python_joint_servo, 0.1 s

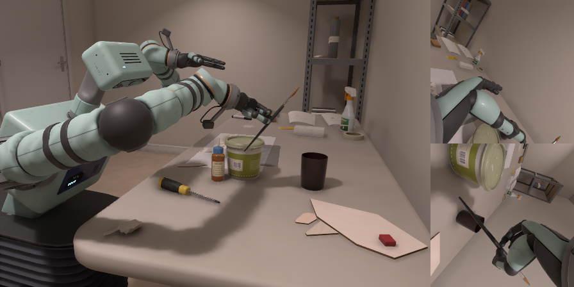R joints 137 40 -73 95 67 -68 16, 680 107 948, 88 -9 -46, 12 99 4, 0, tips 15 30 90, 16 46 91, 5 37 56. L joints 45 106 56 139 -146 123 -66, 463 282 1087, 88 -45 -14, -44 -89 12, 81, tips 13 10 103, 18 -89 104, 3 -89 105. Torso joints 10. Camera 775 -768 1113, -26 93 -25, 96 28 1
right.servo_j([2.386, 0.706, -1.281, 1.650, 1.174, -1.184, 0.281])
right.gripper.move(0.000)
right.move_thumb(0.015, 0.030, 0.090)
right.move_index(0.016, 0.046, 0.091)
right.move_middle(0.005, 0.037, 0.056)
left.servo_j([0.792, 1.854, 0.985, 2.421, -2.554, 2.140, -1.149])
left.gripper.move(0.081)
left.move_thumb(0.013, 0.010, 0.103)
left.move_index(0.018, -0.089, 0.104)
left.move_middle(0.003, -0.089, 0.105)
torso.move(0.010)

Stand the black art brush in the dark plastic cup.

right.servo_j([2.394, 0.586, -1.318, 1.458, 0.978, -1.035, 0.172])
right.move_thumb(0.015, 0.033, 0.089)
right.move_index(0.017, 0.043, 0.089)
left.servo_j([0.798, 1.860, 0.991, 2.413, -2.549, 2.143, -1.155])
torso.move(0.008)
